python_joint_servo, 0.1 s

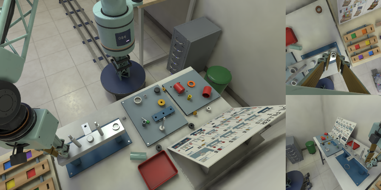R joints 36 54 60 0 66 -6, 840 -586 165, 0 0 -100, -50 -87 0, 25. Torso joints 153. Base. Camera 1126 -412 764, -48 28 -83, 51 86 0
arm.servo_j([0.627, 0.940, 1.051, 0.001, 1.149, -0.105])
arm.gripper.move(0.025)
torso.move(0.153)
base.move(0.000, 0.000, 0.000)

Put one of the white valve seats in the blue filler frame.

arm.gripper.move(0.030)
